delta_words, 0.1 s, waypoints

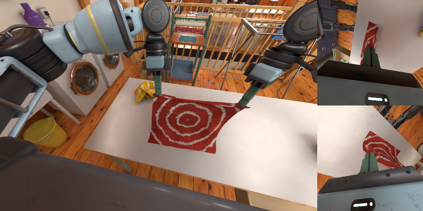R 276 268 239, -15 97 -18, -80 -23 -55, 2. L 0 273 296, 5 95 -31, 11 30 95, 2. Base. Head 12 50. Camera 1314, 0 77 64, 100 0 0

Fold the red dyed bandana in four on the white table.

R right 5 down 37 away 25 tipaway 3 tipright 1 open 3 L right 5 down 37 away 24 tipaway 3 tipright 1 close 2 B500500500 E498500
